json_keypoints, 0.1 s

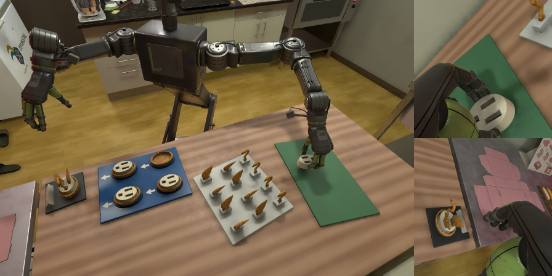R 548 -182 251, 0 0 -100, 100 0 0, 96, tips 15 -12 123, 21 106 124, 4 106 125, -13 107 122, -28 104 102. L 306 671 67, 1 1 -100, -88 -48 -2, 44, tips 15 -16 125, 24 -75 125, 6 -75 125, -10 -41 58, -21 -40 53. Base. Camera 912 444 728, -65 -19 -73, -30 95 2
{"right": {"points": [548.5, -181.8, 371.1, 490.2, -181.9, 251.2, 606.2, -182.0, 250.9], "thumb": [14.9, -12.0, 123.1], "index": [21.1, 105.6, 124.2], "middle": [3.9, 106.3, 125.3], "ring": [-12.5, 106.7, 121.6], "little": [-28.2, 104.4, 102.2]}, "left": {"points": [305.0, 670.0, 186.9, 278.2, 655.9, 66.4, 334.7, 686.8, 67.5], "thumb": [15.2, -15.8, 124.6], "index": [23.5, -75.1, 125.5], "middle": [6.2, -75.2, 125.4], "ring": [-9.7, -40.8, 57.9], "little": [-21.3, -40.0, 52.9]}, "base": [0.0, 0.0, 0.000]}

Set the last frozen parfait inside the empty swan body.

{"right": {"points": [548.4, -182.3, 371.0, 490.2, -182.4, 251.2, 606.2, -182.5, 250.9]}, "left": {"points": [314.6, 633.5, 217.4, 292.6, 626.9, 97.0, 339.6, 642.0, 97.7], "thumb": [15.9, -25.2, 123.7], "index": [23.0, -70.1, 124.8], "middle": [6.1, -70.2, 124.4], "ring": [-9.7, -41.7, 56.1], "little": [-21.3, -40.9, 51.1]}}
